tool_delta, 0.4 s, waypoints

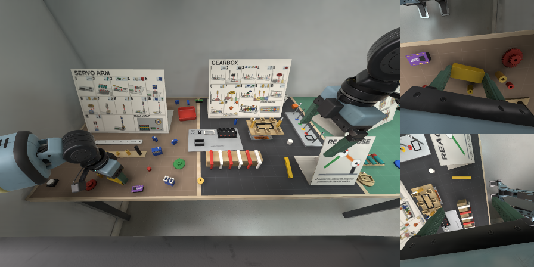R 330 288 245, 0 100 0, 1 0 -100, 110. L -330 509 214, 0 100 0, -95 0 31, 69. Base. Head 0 49. Camera 1309, 0 76 66, 100 0 0

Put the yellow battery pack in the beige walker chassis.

R499500500500500500500 L500500490500499500490 B500500500
